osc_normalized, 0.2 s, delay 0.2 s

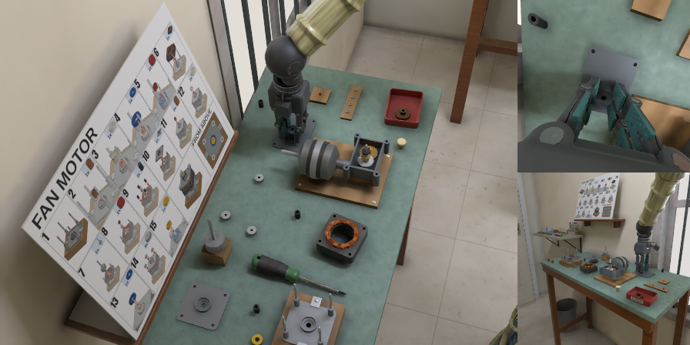R 839 -170 35, 0 0 -100, -100 1 0, 24. Camera 446 786 1278, 27 -53 -80, -93 -34 -9

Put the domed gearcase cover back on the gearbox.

[0.001, 0.002, 0.188, 0.000, 0.000, 0.000, 0.78]
